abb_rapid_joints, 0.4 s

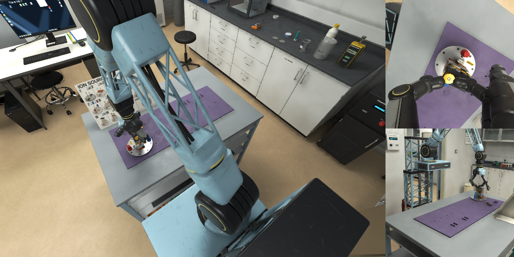R joints -12 35 -3 119 4 27 -18, 614 86 127, 0 0 -100, 92 40 0, 16, tips 0 -22 158, 30 102 174, 0 17 160, -30 99 174. Torso joints 630. Base. Camera 1 158 914, 49 -36 -80, -59 -81 0
MoveAbsJ [-11.8,34.5,-3.5,119.1,4.4,26.7,-18.4], vmax, fine, tool0;
g_MoveTo 15.8;
Set_thumb [0.0,-22.2,157.6];
Set_index [30.3,102.2,173.8];
Set_middle [0.0,17.0,159.7];
Set_ring [-30.3,98.8,174.4];
Set_torso [630.2];
Set_base [0.0,0.0,0.0];

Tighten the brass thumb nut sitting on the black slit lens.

MoveAbsJ [-14.2,34.7,-5.9,119.3,7.8,26.4,-10.6], vmax, fine, tool0;
g_MoveTo 1.7;
Set_thumb [0.0,-21.5,157.3];
Set_index [30.3,102.8,172.8];
Set_middle [0.0,14.9,159.1];
Set_ring [-30.3,98.8,174.7];
Set_base [-0.1,0.0,0.0];
